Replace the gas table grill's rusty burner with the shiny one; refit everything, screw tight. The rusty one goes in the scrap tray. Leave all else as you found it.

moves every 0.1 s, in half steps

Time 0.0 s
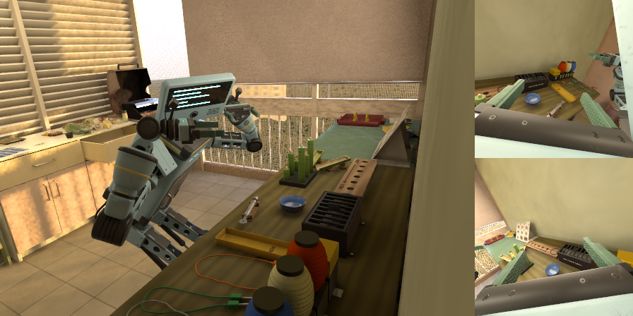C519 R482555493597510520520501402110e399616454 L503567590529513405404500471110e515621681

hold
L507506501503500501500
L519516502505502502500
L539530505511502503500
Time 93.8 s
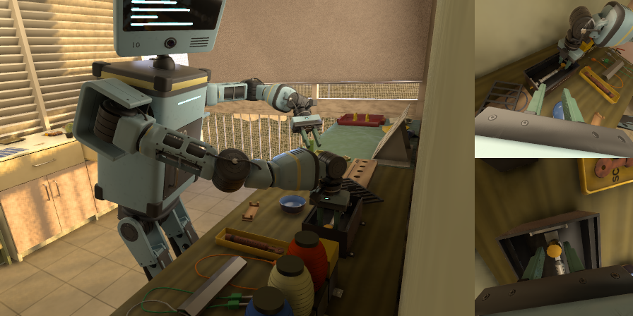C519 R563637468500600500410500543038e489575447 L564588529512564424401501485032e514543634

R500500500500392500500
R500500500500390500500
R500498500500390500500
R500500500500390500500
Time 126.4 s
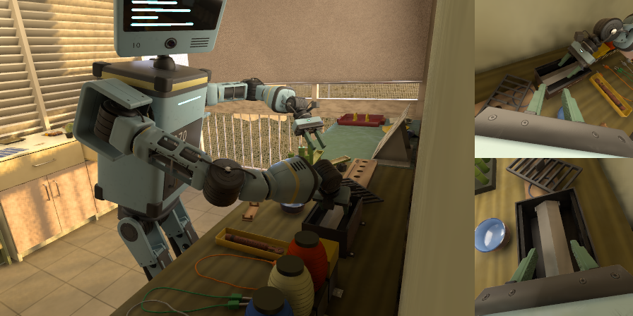C519 R573629486530581551586500449065e485577432 L571591531527564428406500465032e514543634

R489410492502504499500 L539518511500462500500
R472408485504508498500 L539518511500462500500
R449424475505514497500 L538518512500464500500
R432446468509520495500 L538516512499464498500
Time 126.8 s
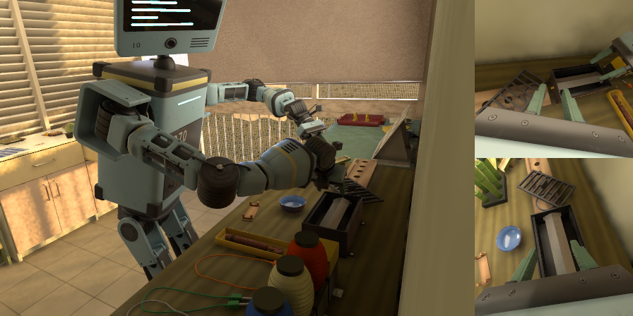C519 R567610482534579550583500444065e481572418 L579595534545565438419500441032e515544633

R420460462511524495500 L539516514499462498500
R415462461510524493500 L539516514500462500500
R414464459510524493500 L538518517500462500500
R413464457510526493500 L538518517500462500500e515516477
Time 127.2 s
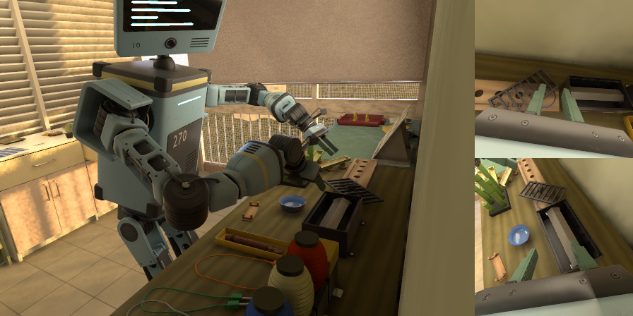C519 R549602474548574548571500429065e464574400 L588599537561564453439500421032e518549629

R414466459509526491500 L537518515500462500500e518514473
R414466459509526491500 L537516515500462500500
R419470461507524492500 L535520516500462500500
R431470466505520493500 L535516516500464500500
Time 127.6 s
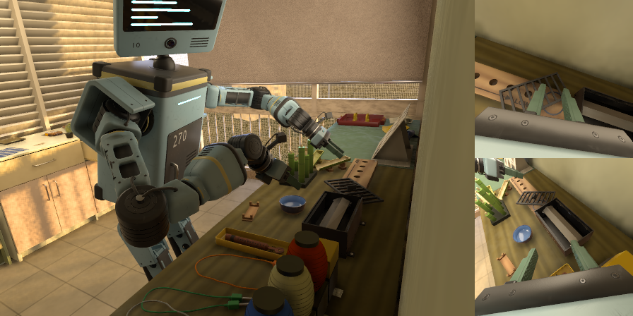C519 R530594465562567541556500417065e445574388 L596603540571564472463500407032e522552623

R449478475504514494500 L532520515500464500500
R467486483503510496500 L532520515500462500500
R485494492 L534522514500462500500
L533526517500464500500
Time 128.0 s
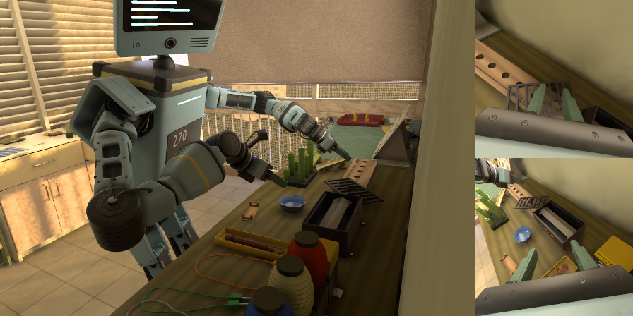C519 R522591461567564537549500413065e436572384 L603607543576565493491500400032e526557614

R500500500 L533538517500464500500e517518451
R500500500 L531554516500464500500
L522568511502474499500
L512574505502484499500
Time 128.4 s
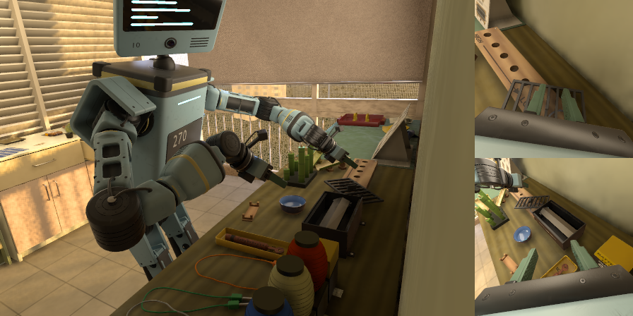C519 R522591461567564538549500413065e436572384 L610618546576564512515500401032e528563603

L504560503
L501540502
L501520502
hold
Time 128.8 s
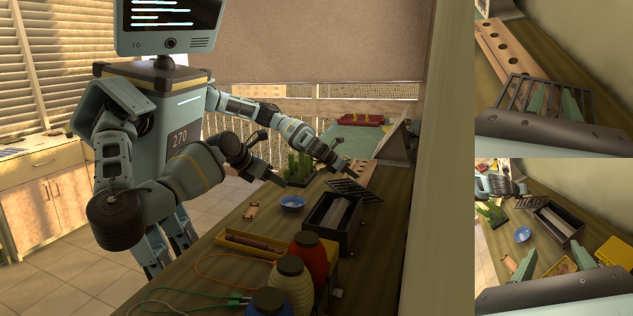C519 R522591461567564538549500413065e436572384 L610628547575564515518501402032e528568600

hold
hold
L500512500499500503500
L499522498497500504500
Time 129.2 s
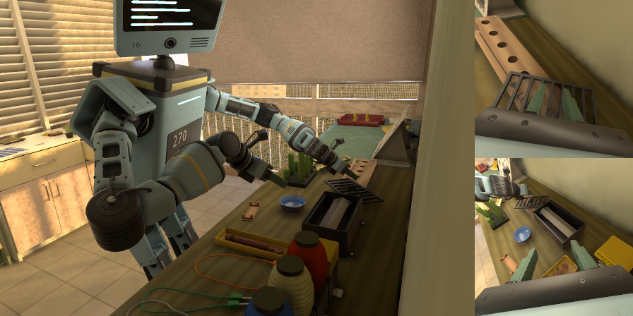C519 R522591461567564538549500413065e436572384 L610630547574565514518500402032e528568599

L499530498497500504500
L499530498496500502500
L498530501
L498528501499500503500
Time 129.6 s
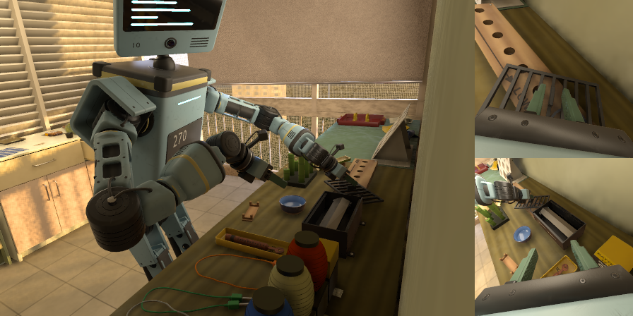C519 R522591461567565538549500413065e436572384 L610636547574567513518499402032e527571598

L500524500
L500520500500500500500
L500512500
hold
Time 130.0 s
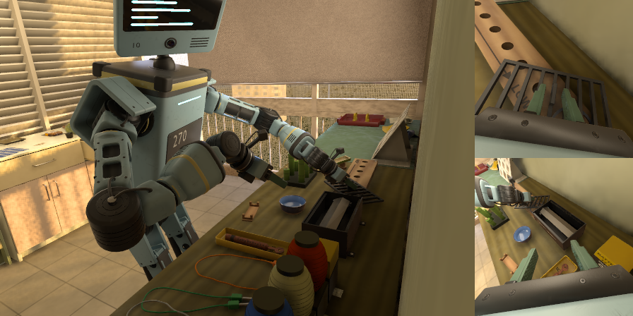C519 R522591461567564538549500413065e436572384 L610640547573567513518499402032e526573596

hold
hold
L500500500500500500468
Le504492500
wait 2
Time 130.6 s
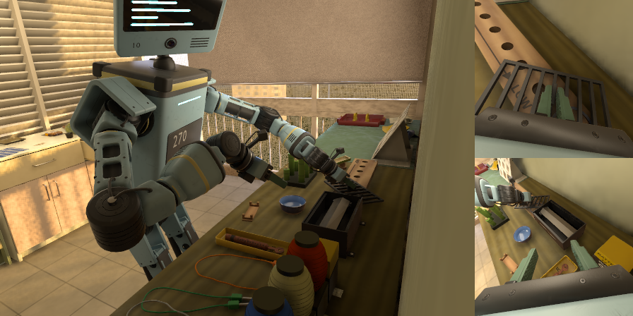C519 R522591461567565538549500413065e436572384 L610640547573567513518499402008e527572596

hold
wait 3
L500488500
L500474500
L502454499
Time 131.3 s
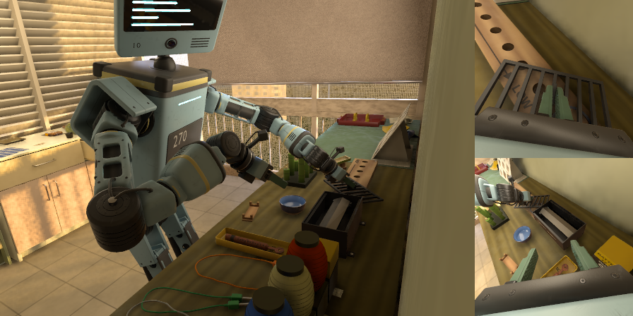C519 R522591461566565538549500413065e436572384 L610638547573567513518499402008e527571597

L500440500
L500420500
L498404496
L491402482499504498500
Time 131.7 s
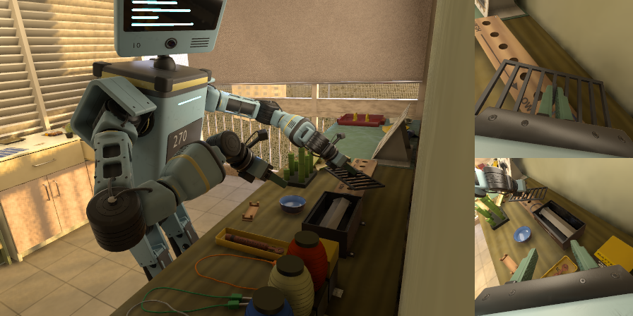C519 R522590461567564538549500413065e436572384 L610622547573567513518499402008e529564602

L481412463499512498500e508460512
L465438437501520497500e508472498
L453470414501526497500e508490485
L447492401502530499500e508502476
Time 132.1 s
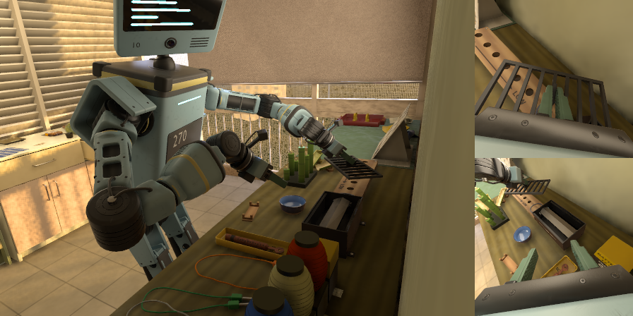C519 R522591461567565538549500413065e436572384 L603609534575566503505499400008e530559602

L448494403501532497500e506504472
L445496402499532498500e506506468
L446498404499530498500e507506465
L445500402501530497500e507508461
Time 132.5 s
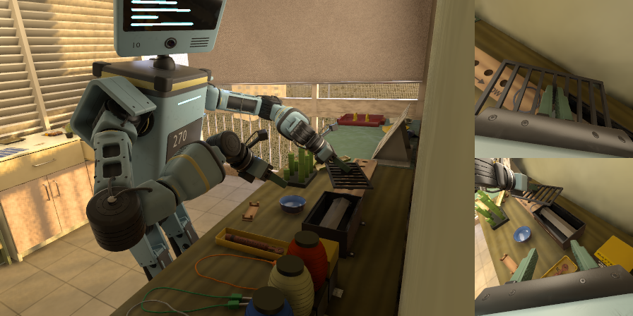C519 R522591461567564538549500413065e436572384 L593608515574566487484499401008e532560595

L445496402501530497500e507504456
L443498403499532498500e506504454
L444502405499530498500e503506453
L451512417499526498500e500512455
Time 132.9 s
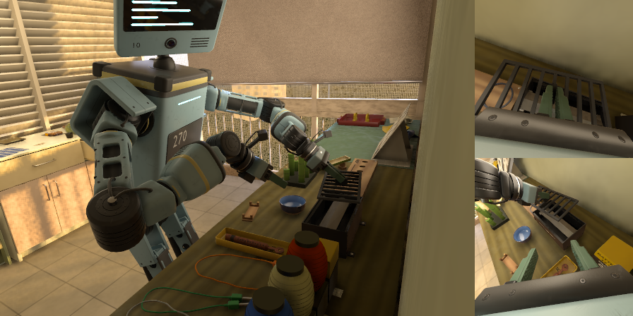C519 R522591461567565538549500413065e436572384 L579609491570565469459500409008e533561585

L461524432499522498500e496516462
L476532463e497518477
L492528488500504500500
L498518501
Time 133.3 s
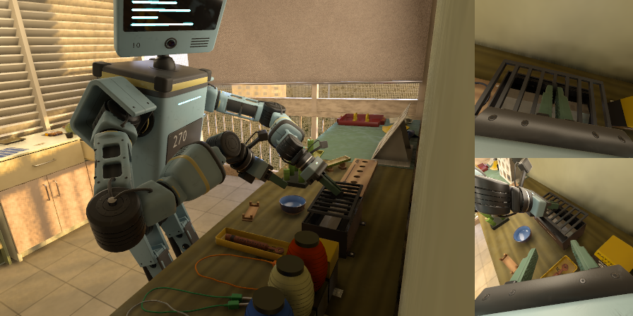C519 R522591461566565538549500413065e436572384 L574614482566564462450500413008e532565579

hold
hold
hold
L497508504499502498500
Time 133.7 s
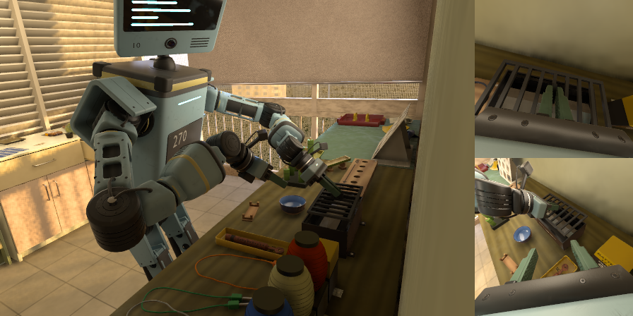C519 R522591461567564538549500413065e436572384 L573616482566564461449500414008e532565579

L494520505
L493532508
L494536505
L496532505500502500500
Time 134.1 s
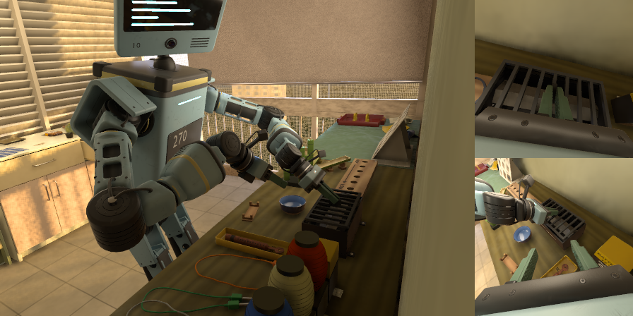C519 R522591461566565538549500413065e436572384 L572623483566564460448500414008e531569580

L498520501
L499514503
L497512499
L497506499
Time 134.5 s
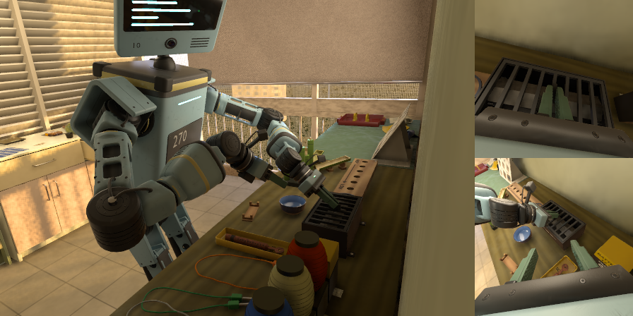C519 R522591461567564538549500413065e436572384 L572627483565564460448500415008e530572580

L500502500
hold
hold
L500498500
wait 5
L498498501
hold
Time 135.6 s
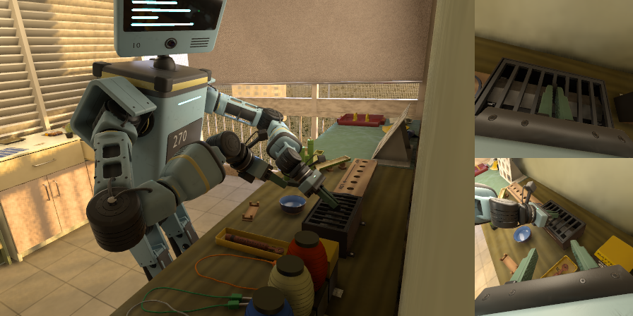C519 R522591461567564538549500413065e436572384 L572627483566564460448500415008e530572580

hold
hold
L500500500500500500518
hold
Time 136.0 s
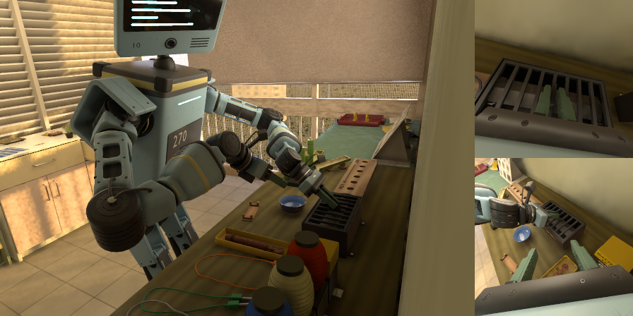C519 R522591461567564538549500413065e436572384 L572626483566564460448500415022e530572580

hold
L500502500
L500500500
L500490500
L499476503
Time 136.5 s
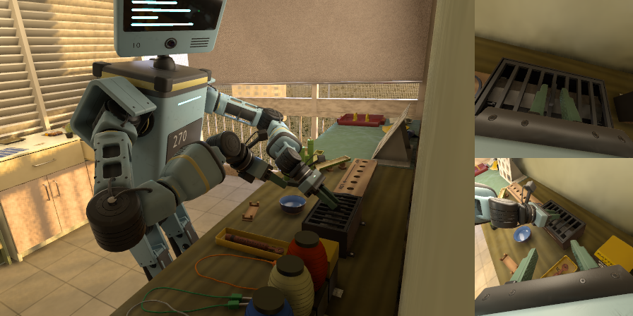C519 R522591461567565538549500413065e436572384 L572626483566564460448500415026e530571580

L488456508
L472438516502500499540
L455430526500500500540e510466533
L441432535500500500540
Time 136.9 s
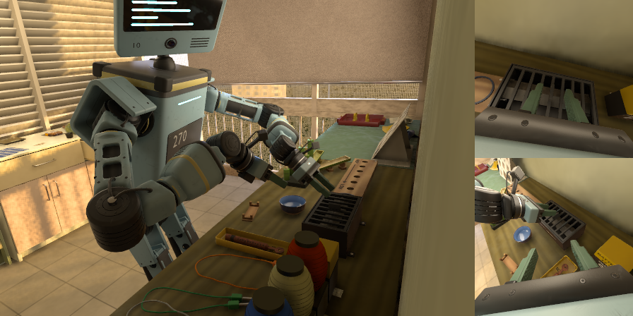C519 R522591461567564538549500413065e436572384 L566614487566564460448500415050e531566585

L440436537500500500530
L445442533
L458456524
L472472516
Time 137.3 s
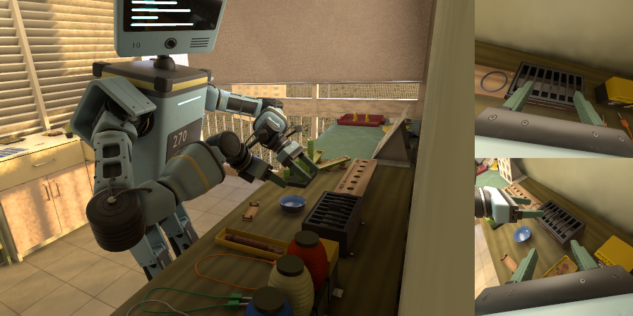C519 R522591461567564538549500413065e436572384 L556602493566564460448500415080e532562592

L487486509
hold
hold
hold
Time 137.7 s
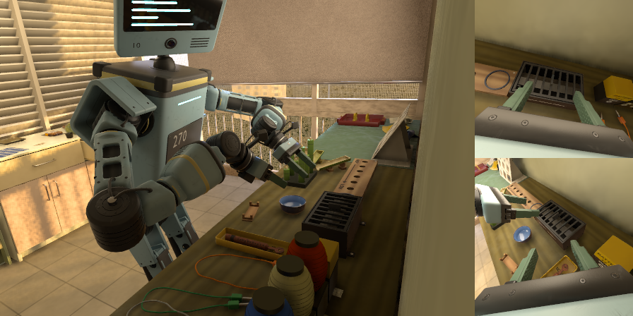C519 R522591461567564538549500413065e436572384 L553600495566564460448500415080e532561593

hold
hold
hold
hold
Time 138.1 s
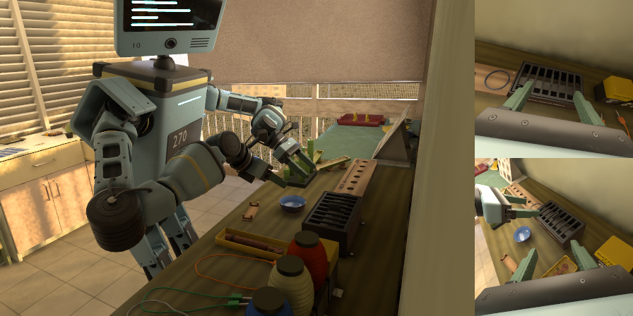C519 R522591461567564538549500413065e436572384 L553600495566564460448500415080e532561593

hold
hold
hold
hold
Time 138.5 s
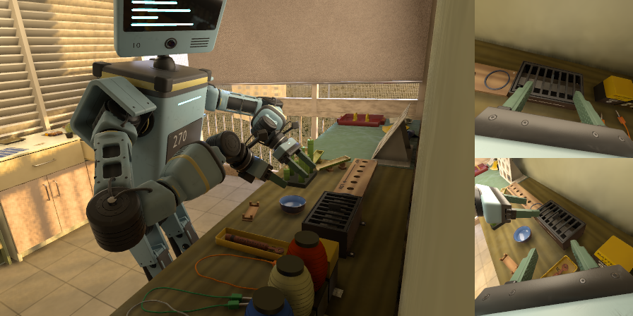C519 R522591461567564538549500413065e436572384 L553600495566564460448500415080e532561593

done
